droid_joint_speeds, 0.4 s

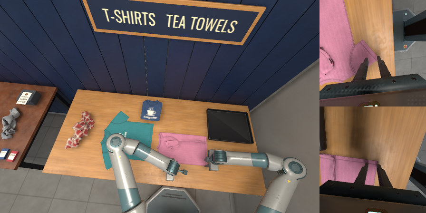R joints 102 38 -108 130 -89 76 -1, 457 -154 830, 0 0 -100, -100 -1 0, 34. L joints 98 33 -103 142 -93 79 20, 370 121 831, 0 0 -100, -100 -2 0, 35. Torso joints 594. Base. Camera 277 214 1970, 47 2 -88, 11 -99 4

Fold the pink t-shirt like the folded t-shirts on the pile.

[-0.05, 0.00, -0.03, 0.01, -0.08, -0.02, 0.03, 0.74, -0.06, 0.00, -0.04, 0.01, -0.09, 0.00, 0.02, 0.73, 0.000, 0.000, 0.000, 0.000]
